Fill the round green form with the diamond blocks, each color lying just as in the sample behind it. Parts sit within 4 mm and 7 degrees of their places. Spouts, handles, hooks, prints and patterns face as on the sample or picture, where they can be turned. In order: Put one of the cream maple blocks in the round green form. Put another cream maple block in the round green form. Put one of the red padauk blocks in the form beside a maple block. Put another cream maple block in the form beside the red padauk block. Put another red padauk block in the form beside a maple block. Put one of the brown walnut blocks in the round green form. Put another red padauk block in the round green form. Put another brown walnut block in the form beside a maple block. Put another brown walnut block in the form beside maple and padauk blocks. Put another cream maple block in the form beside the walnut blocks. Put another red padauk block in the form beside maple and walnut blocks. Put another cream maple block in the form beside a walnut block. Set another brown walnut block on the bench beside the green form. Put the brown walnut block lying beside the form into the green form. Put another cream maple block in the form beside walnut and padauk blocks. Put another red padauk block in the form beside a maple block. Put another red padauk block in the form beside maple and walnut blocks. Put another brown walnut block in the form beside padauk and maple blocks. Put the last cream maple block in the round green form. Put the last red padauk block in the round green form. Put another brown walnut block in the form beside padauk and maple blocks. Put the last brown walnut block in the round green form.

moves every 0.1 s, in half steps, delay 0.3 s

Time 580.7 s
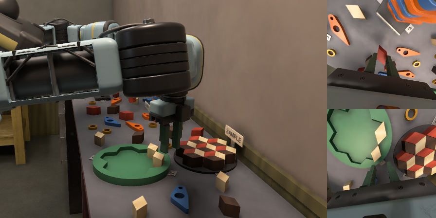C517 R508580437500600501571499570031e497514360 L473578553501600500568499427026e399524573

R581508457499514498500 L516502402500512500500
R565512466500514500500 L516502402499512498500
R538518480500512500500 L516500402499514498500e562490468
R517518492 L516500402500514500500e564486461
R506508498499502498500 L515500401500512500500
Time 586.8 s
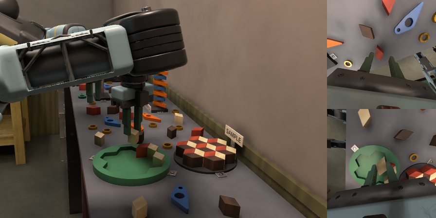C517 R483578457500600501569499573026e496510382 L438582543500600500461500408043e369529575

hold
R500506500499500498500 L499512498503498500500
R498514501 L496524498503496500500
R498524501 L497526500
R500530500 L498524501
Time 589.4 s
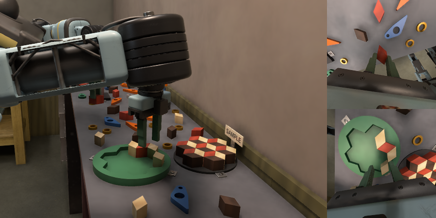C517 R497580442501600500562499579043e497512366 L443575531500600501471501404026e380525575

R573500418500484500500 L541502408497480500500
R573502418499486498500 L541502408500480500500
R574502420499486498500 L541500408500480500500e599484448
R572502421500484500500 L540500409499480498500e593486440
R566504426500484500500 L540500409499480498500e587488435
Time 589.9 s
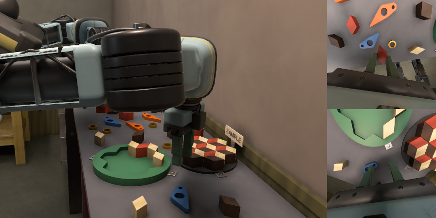C517 R517580419500600501550499587043e494515346 L454576506500600500489500401026e409521569

R558508435499486498500 L541500408499480498500e581490432
R540516455499488498500 L541502410499480498500e575490424
R523518474500492500500 L541502410499480498500
R508512488500496500500 L538504413500480500500
R502502499 L534504421500480500500
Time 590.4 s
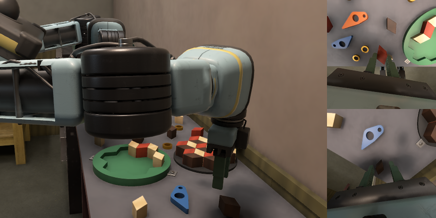C517 R535581399501600500537499593043e490519336 L465576480500600500508500400026e435517552

L524508444499484498500
L515510467499488498500
L506508485
hold
R500500500 L500500500
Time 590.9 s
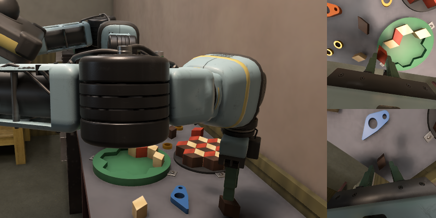C517 R538584395501600501534499594043e490520335 L474577459499600500526500404026e450517532

hold
R500502500
R502512499 L500506503
R503522497498498501500 L500514503
R504524499 L500520503
R503522500500500500500 L500522500
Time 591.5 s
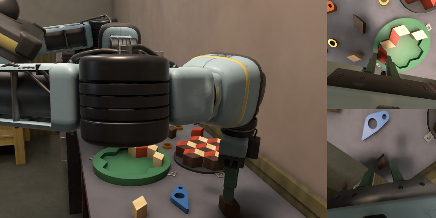C517 R538584395501600501534499594043e490520335 L475578457500600500529500404026e451518530

R500514500 L502520499
R499508498 L504518499
L504516499
L502514499e500502503
L500516500e500504503
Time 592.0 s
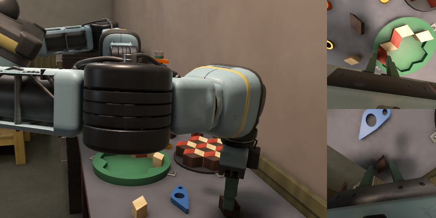C517 R539589395501600500533500594043e491522336 L475583457500600500529500404026e451521531

Re500492503 L498518501e500506503
L498512501
hold
hold
L500500500
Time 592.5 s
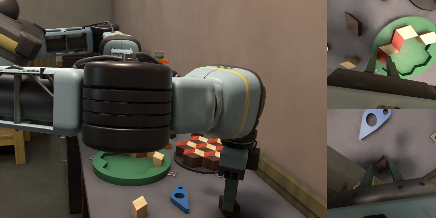C517 R539589395500600500533500594043e491522335 L475587457500600500529500404026e452523530

R500500500500500500480 L500500500500500500510
L500500500500500500505
hold
hold
R500496500 L501498502
R500480500 L500482503
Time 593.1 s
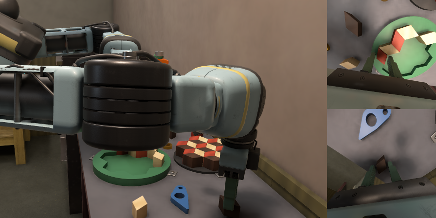C517 R539589395501600500533500594029e491522336 L475588457500600500529500404031e452523530

R497462503500500500496 L496466511
R487442516500494500500 L484462541
R474432531500486500500 L472468574500500500512
R455448552500482500500 L465482593e440488585
R442474565498478501500e507480525 L461494601e427494587
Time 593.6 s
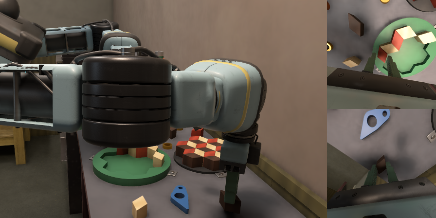C517 R539585395501600500533500594026e490520335 L475584458500600500529500404031e451521531

R438492570498476501500e512486534 L459500602e417504585
R438498573500478500500e512490534 L459500602500502500500e413506580
R435504573501478502500e514496540 L456502602e407510575
R435502573501476502500e514492546 L456500602e399508566
R435502573500476500500e513490551 L455500600e396506559
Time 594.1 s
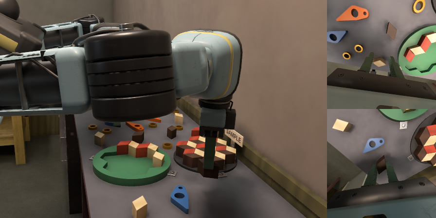C517 R526574409501600500516500599026e492514340 L466580482500600500529500404043e434519553

R435502573500476500500e513492554 L454500599501502502500
R435500573500478500500e512496560 L454500599
R437502572501478502500e510498564 L451500599
R440504569501476502500e507496563 L450500600
R443504564500478500500 L450500597
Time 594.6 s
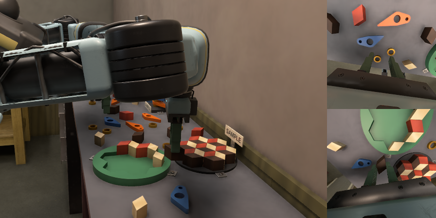C517 R509575429501600500494500600026e495512354 L454580510500600500527499404043e405521570

R458508547500482500500 L447500597501502502500
R474514529500486500500 L447502597
R489508512 L449500595
L449500595
L448500598
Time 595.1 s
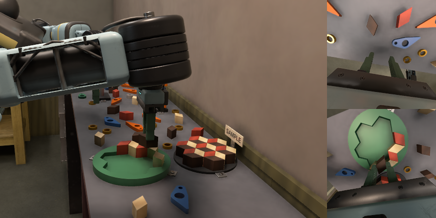C517 R493576447501600500474501597026e497512370 L440580537500600500526500404043e373527575

L451500599500502500500
L454500599e447514479
L454500599e462514482
L458500601e474512487
L462500603503502500500e484506493
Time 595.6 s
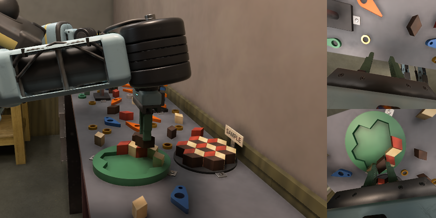C517 R492577448501600500471500596026e497512372 L427580564500600500526499403043e350531570

L465502603501502502500e495502497
L468500603e505498503
L475500605e516494507
L477500606e527494511
R501500502 L481500608502502499500
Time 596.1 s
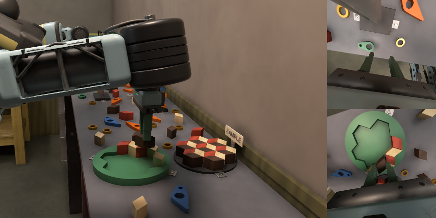C517 R492577448501600500471500596026e497513372 L416580592500600500524500403043e343534568

L486502607
L491506600
L495508586501502502500
L497514559
L501518533
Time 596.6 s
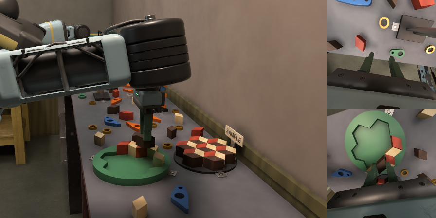C517 R492577448501600500471500596026e497513372 L409580621501600499524499403043e351532571

L501512514503500500500
hold
hold
hold
R499506498 L502512506
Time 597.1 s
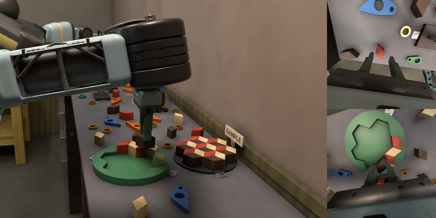C517 R492577448501600500471500596026e497513372 L408584635500600499523499403043e362530574

R499516498501498502500 L502522509
R500524500 L502526506
R500528500 L501522502
R500528500 L500514500
R501524502 L500508500
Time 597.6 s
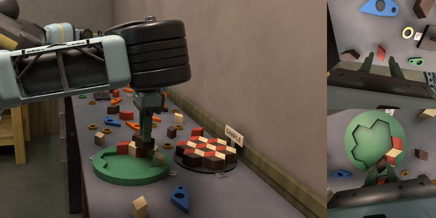C517 R492579448500600500471500596026e498514372 L408586636500600500523500403043e363530574

R504516505
R504510505
R503506503
hold
hold
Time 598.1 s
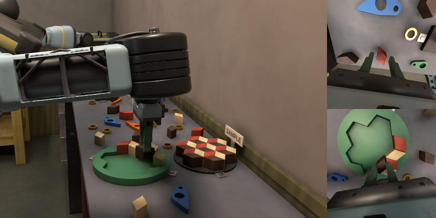C517 R492586448500600500470500596026e498517372 L409590637500600500523500403043e363531574

R500500500500500500510 L500500500502500499480
hold
L500500500500500500500
hold
hold
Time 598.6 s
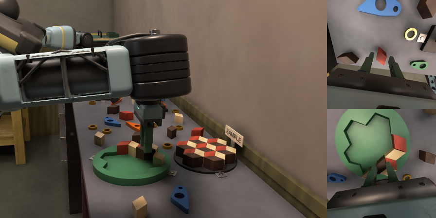C517 R493586449500600500470500596034e498518373 L409590637501600501523500403035e363531574

R500500500500500500493
L500500500500500500496
hold
R502498499 L500496500
R505482496 L500480500
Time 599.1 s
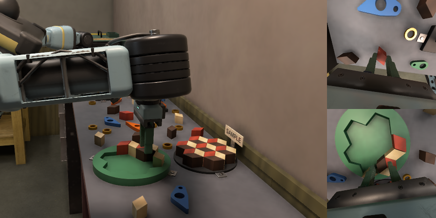C517 R493586449500600500470500596030e498518373 L409590637500600500523500403026e363531574

R512468493500502500500e496478488 L501462494
R538468477500508500500e496478473 L501442476e493494498
R565476460500514500514 L502432455
R578488450500522500500 L502448426
R581494447500530500500 L503474405
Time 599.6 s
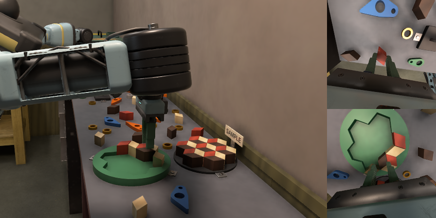C517 R495582448500600500471500596029e498516372 L409584636501600500523500403026e362530574

R581500447499534498500e500504474 L505492395497498500500e442520480
R581500450499536498500e495502465 L511500393497498500500
R581498450502538499500e496504470 L517502394
R582496449502536499500 L521502393
R582500449499536498500 L525504395e485510491
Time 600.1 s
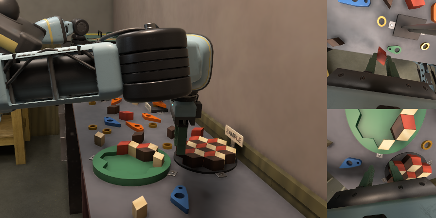C517 R516579434500600500497500600043e497515361 L410574613501600501524501403026e348532570

R581500450499536498500 L531502398497498500500e499508498
R578498453500534500500 L536502399e508502504
R572498455500530500500 L541502398
R555500466499522498500 L545502400
R536498478499514498500 L547502403
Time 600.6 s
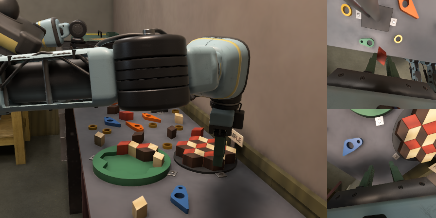C517 R538579420501600500531499595043e497517355 L416574585500600501525501403026e342534567

R517498489 L549502404
L551502405500498500500
L555502406
L557502408
L559500411
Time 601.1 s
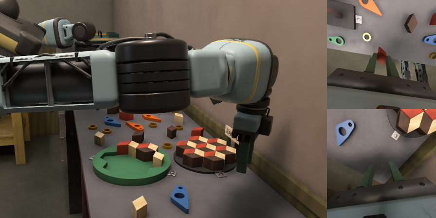C517 R549578413501600500545500589043e497518356 L428575558500600501525501403026e351531571

Re502500499 L559500411e603472507
L561500410499498498500e605470500
L562500411e613474491
R500502500 L561502413e613480484
L559500411e612480474
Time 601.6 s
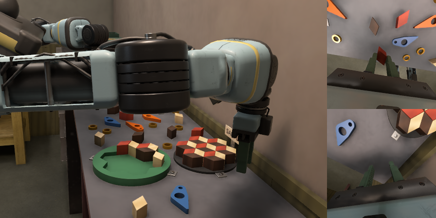C517 R549578413501600500545500590043e497518356 L444575533500600501526501403026e376525575

L556500411e607484467
L558500409e607486457
L557500408499498498500e602486448
L554500408e594488445
L552500409e591490434
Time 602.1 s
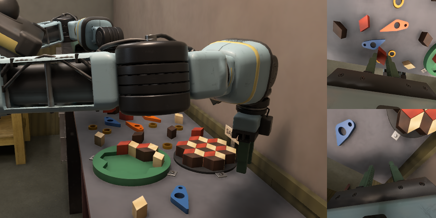C517 R549578413501600500545500590043e497519356 L459575508500600501526501404026e408519569

L552500409e586492428
L550502406e579498426
L550500406e571496422
Re497492500 L547500405500498500500e566496416
L544500405e559498414
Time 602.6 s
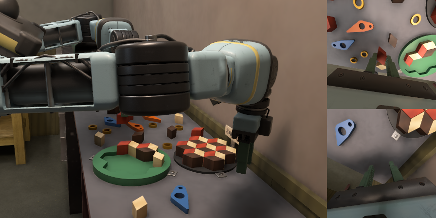C517 R549578413501600500545500590043e497519356 L474575483500600500527500404026e434516552

L542500402e552502412
L540504403499500498500e545504410
L537502409e536504414
L533502420499498498500e528504421
L523508443e519506441
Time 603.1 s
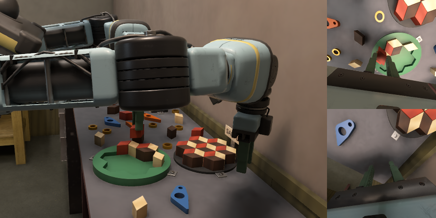C517 R549578413501600500545500590043e497517356 L486576456499600500528501404026e452516529

L514512466
L506508485
hold
hold
L503508503
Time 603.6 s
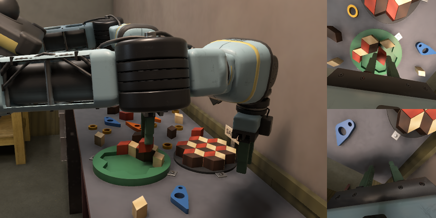C517 R549578413501600500545500590043e497518356 L492577440500600500529500404026e459517510

L504518505
L502526506
L501528502
L501526502
L501524502
L503518503
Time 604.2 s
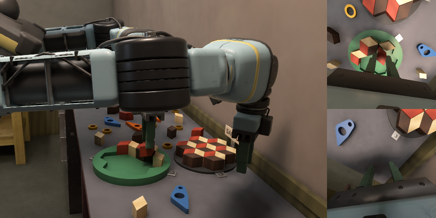C517 R549578413501600500545500590043e497518356 L493580440500600500529500404026e459520510

L504510502
L504504502
hold
hold
hold
